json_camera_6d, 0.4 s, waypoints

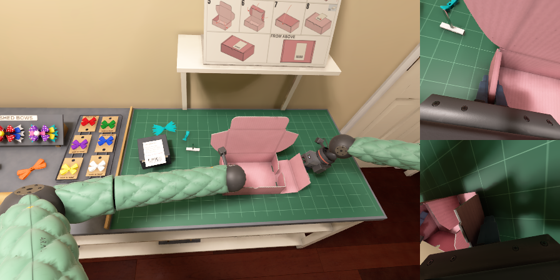R 369 135 897, -52 54 66, 85 27 45, 0. L 49 124 874, -10 2 99, 100 0 10, 9. Base. Camera 796, 7 -59 -80
{"right": {"position": [0.369, 0.135, 0.897], "rotation": [-0.063, -0.799, 0.597, 0.852, 0.269, 0.449], "gripper": 0.000}, "left": {"position": [0.049, 0.124, 0.874], "rotation": [-0.006, -1.000, 0.019, 0.995, -0.004, 0.099], "gripper": 0.009}, "base": [0.000, 0.000, 0.000]}

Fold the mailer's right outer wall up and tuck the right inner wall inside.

{"right": {"position": [0.354, 0.126, 0.884], "rotation": [-0.055, -0.811, 0.583, 0.746, 0.355, 0.564], "gripper": 0.005}, "left": {"position": [0.050, 0.124, 0.876], "rotation": [-0.007, -1.000, 0.007, 0.995, -0.007, 0.100], "gripper": 0.000}, "base": [0.000, 0.000, 0.000]}
